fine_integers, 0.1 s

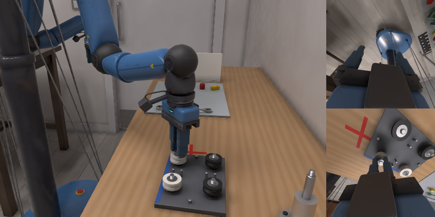R 125 -650 60, 0 0 -100, -8 -100 0, 18. L 276 250 87, 0 0 -100, 0 -100 0, 94. Base. Camera -268 -1132 427, 54 75 -38, 81 -58 0
12543,-65006,5974,-31389,1269,-2,1810,27649,25005,8692,31415,1,-6,9400,0,0,0

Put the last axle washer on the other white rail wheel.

12550,-65013,5546,-31392,1264,-2,1532,27636,24987,8704,31416,1,-3,9400,-16,-14,-2
